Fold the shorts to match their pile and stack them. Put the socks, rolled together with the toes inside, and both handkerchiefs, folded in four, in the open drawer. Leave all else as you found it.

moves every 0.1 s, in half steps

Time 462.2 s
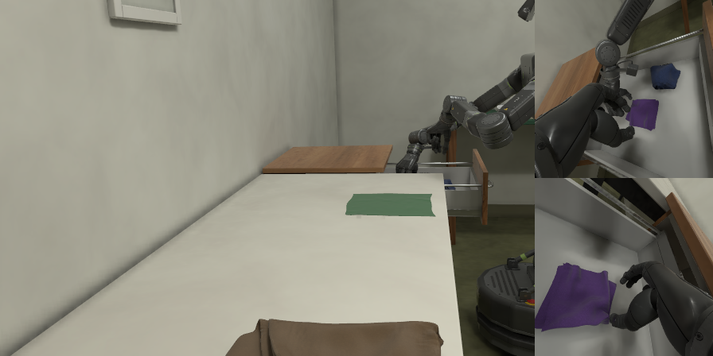C512 R645641811494600502432497427058t515510624i523583625m506584625r490540566l479539559e729574864 L670598782499600501533501405026t515474624i523433625m507433626r490460566l479461559e683566682

R497504494500516502500 L487458463498476500500
R497504494500514502500 L486460467500478500500
R499504494499514504500 L486464469500480500500
R497504494499512504500 L488468471500482500500
R500504496500510502500 L491472477500484500500
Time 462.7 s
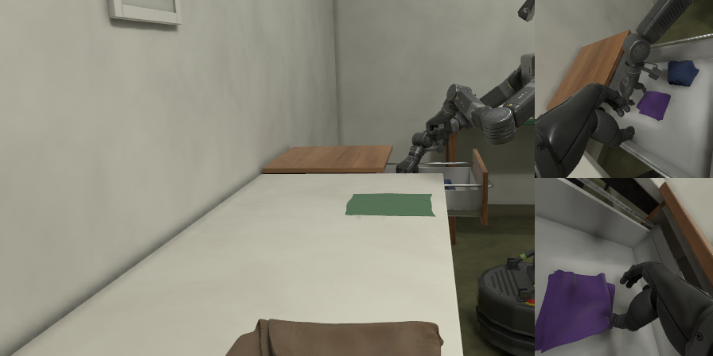C512 R644643809492600502423495436058t515510624i523583625m506584625r490540566l479539559e730576863 L667589773499600501551501414026t515474624i523433625m507433626r490460566l479461559e684562676

R500500498 L494482487
hold
L502498500498500500500
hold
hold
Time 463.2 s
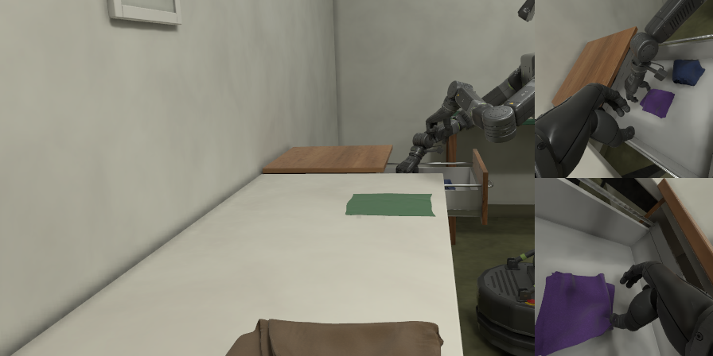C512 R643643809492600503422495438058t515510624i523583625m506584625r490540566l479539559e730577862 L666587771499600500554500416026t515474624i523433625m507433626r490460566l479461559e684561675

hold
hold
R502498502
L502498502
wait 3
R502504502
